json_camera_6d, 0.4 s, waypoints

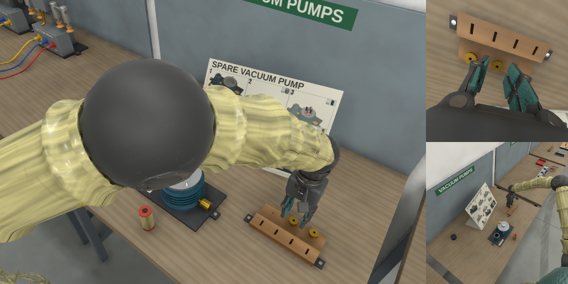R 223 189 828, -2 72 70, -80 -42 42, 40. Base. Camera 1653, 2 -71 -70
{"arm": {"position": [0.223, 0.189, 0.828], "rotation": [-0.594, 0.553, -0.584, -0.804, -0.423, 0.417], "gripper": 0.040}, "base": [0.000, 0.000, 0.000]}

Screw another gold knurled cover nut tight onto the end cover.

{"arm": {"position": [0.221, 0.206, 0.841], "rotation": [-0.587, 0.555, -0.589, -0.809, -0.416, 0.415], "gripper": 0.040}, "base": [0.000, 0.000, 0.001]}
